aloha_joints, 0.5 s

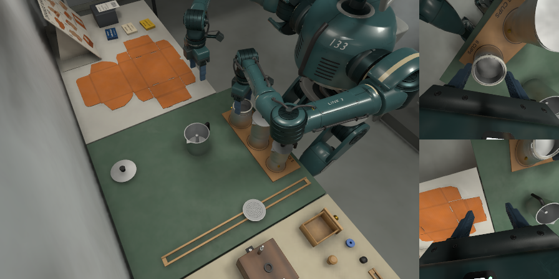R joints 93 64 -91 117 -88 91 -128, 398 -271 964, 0 0 -100, -2 100 0, 70. L joints 83 -6 -97 99 85 -87 46, 287 -107 883, -2 4 -100, 87 50 0, 74. Torso joints 381. Base. Camera 730 478 1674, -26 -51 -82, -89 46 0
[1.457, -0.106, -1.687, 1.729, 1.476, -1.523, 0.798, 0.68, 1.625, 1.119, -1.581, 2.048, -1.529, 1.596, -2.238, 0.64, 0.381, 0.000, 0.000, 0.000]

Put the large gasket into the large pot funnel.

[1.452, -0.076, -1.693, 1.781, 1.426, -1.484, 0.823, 0.62, 1.625, 1.119, -1.581, 2.047, -1.529, 1.596, -2.238, 0.64, 0.381, 0.000, 0.000, 0.000]
